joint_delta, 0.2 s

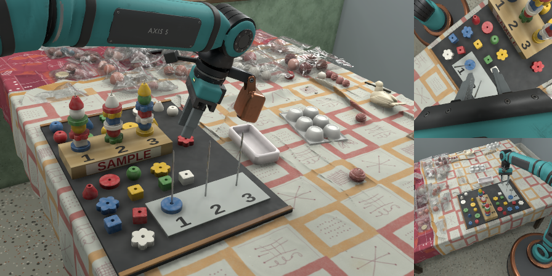R joints -23 5 98 10 94 31, 581 261 186, -33 5 -94, 16 99 0, 41. Camera 337 -487 636, 31 80 -52, 94 -33 7

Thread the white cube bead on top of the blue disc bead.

R474534490470492402500
